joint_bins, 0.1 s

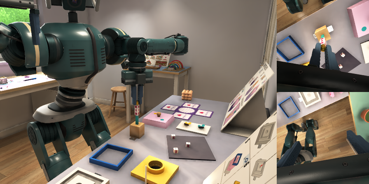R joints 22 127 11 122 -41 98 -149, 254 -330 1195, 0 0 -100, 0 -100 0, 110. L joints 92 29 -89 125 -88 90 -113, 319 60 966, 0 0 -100, 49 87 0, 12. Torso joints 387. Base. Camera 780 -523 1199, -59 76 -26, 79 62 0

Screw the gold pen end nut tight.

128 128 128 128 128 128 128 255 127 127 129 128 127 129 84 0 128 128 128 128
